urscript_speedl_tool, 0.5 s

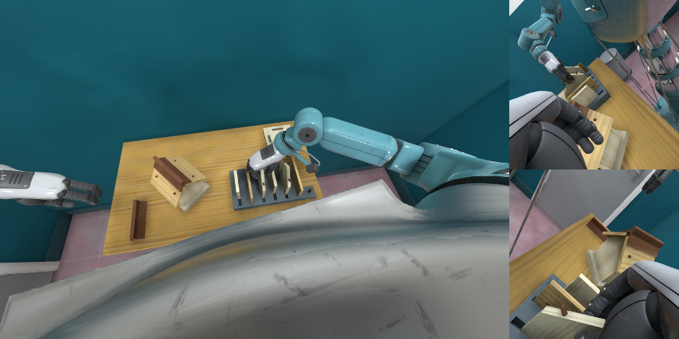R 22 524 238, 0 100 0, -99 0 -16, 8, tips 16 34 125, 21 57 126, 4 57 126. L -409 413 117, 0 100 0, -98 0 -19, 38, tips 15 -20 124, 21 -73 125, 4 -73 125. Base. Camera 652, 0 90 44, 100 0 0

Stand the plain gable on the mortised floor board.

speedl(in_tool([0.000, -0.002, -0.103, 0.00, 0.00, 0.00]), a=5) # right
rq_move(255) # right
set_thumb([0.002, 0.028, -0.011]) # right
set_index([-0.002, -0.015, -0.008]) # right
set_middle([0.000, -0.004, -0.004]) # right
speedl(in_tool([0.000, 0.000, 0.000, 0.00, 0.00, 0.00]), a=5) # left
rq_move(154) # left
set_thumb([0.000, 0.000, 0.000]) # left
set_index([0.000, 0.000, 0.000]) # left
set_middle([0.000, 0.000, 0.000]) # left
set_base([0.000, 0.000, 0.000])
